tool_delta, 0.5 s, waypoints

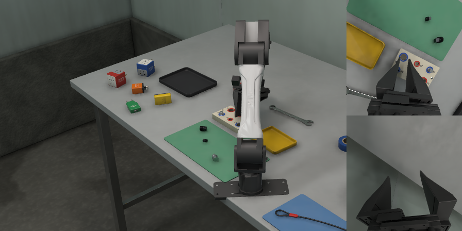R 733 849 1567, -2 100 -7, -100 -2 9, 75. L 126 911 1563, -23 92 -30, -77 2 64, 21. Camera 964, -4 50 87, 100 9 0

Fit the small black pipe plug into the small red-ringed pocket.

R500500500 L534517519531499437500
